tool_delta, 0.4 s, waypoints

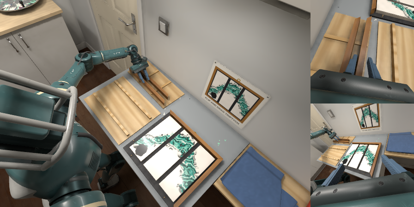R 74 652 -13, 24 48 84, 94 12 -33, 110. L -70 885 785, 39 78 -50, -79 0 -62, 31. Base. Camera 958, 0 83 56, 100 1 0

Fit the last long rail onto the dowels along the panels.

L493500521 B500500500
